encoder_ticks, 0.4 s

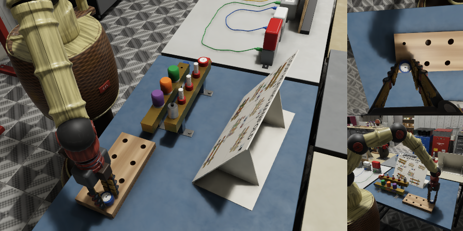R joints 36 33 34 75 0 37 -45, 546 -375 62, 0 0 -100, -15 99 0, 38. Torso joints 278. Base. Camera 1002 -612 859, -42 54 -73, 84 54 -8
2459,2428,2432,2903,2049,2472,1536,38,278,0,0,2048

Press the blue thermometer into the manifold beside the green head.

2423,2328,2439,2982,2048,2488,1572,1,278,0,0,2048
